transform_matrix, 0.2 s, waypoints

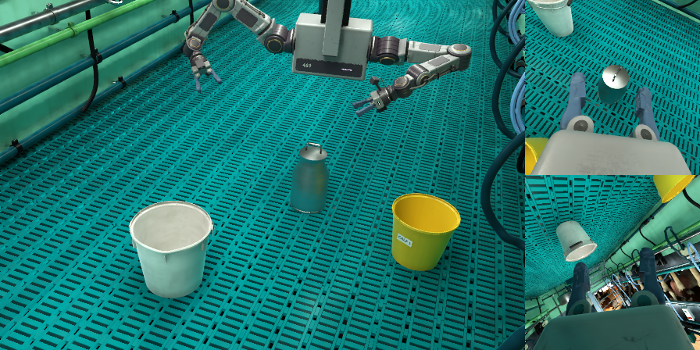R 246 -448 464, 61 55 -57, -44 83 33, 72. L 286 133 457, 18 -84 -52, -98 -17 -8, 72. Base. Camera 2129 76 1286, -84 -13 -53, -18 98 5
right matrix: -0.662 -0.442 0.605 0.246 -0.052 0.833 0.551 -0.448 -0.747 0.333 -0.575 0.464; gripper: 0.072
left matrix: 0.017 -0.983 0.185 0.286 -0.524 -0.166 -0.835 0.133 0.851 -0.082 -0.518 0.457; gripper: 0.072
base: 0.000 0.000 0.000

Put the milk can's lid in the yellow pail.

right matrix: -0.663 -0.442 0.604 0.247 -0.053 0.833 0.551 -0.448 -0.747 0.333 -0.576 0.464
left matrix: 0.017 -0.982 0.186 0.286 -0.524 -0.167 -0.835 0.133 0.851 -0.083 -0.518 0.457
base: 0.010 0.025 -0.073
